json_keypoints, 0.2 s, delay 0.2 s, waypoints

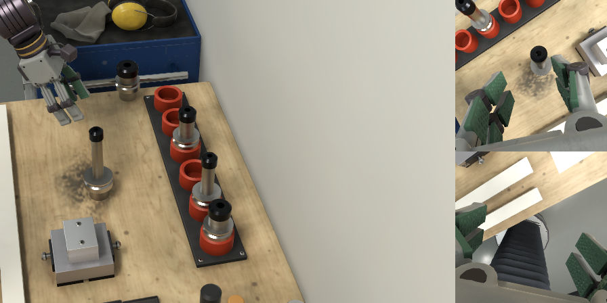R 505 50 242, 0 0 -100, 0 -100 0, 112. L 488 429 237, 40 21 -89, 48 -88 0, 64. Camera 1283 -491 1192, -32 68 -66, 87 49 8
{"right": {"points": [505.4, 50.6, 362.3, 505.2, 116.3, 242.1, 505.2, -15.6, 242.5]}, "left": {"points": [441.0, 403.9, 344.1, 508.5, 392.2, 237.0, 468.5, 466.0, 236.6]}}

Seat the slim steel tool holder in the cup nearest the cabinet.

{"right": {"points": [505.6, 50.3, 362.4, 505.5, 116.1, 242.3, 505.4, -15.9, 242.5]}, "left": {"points": [449.3, 375.5, 327.0, 523.5, 371.1, 223.9, 479.5, 442.6, 223.4]}}
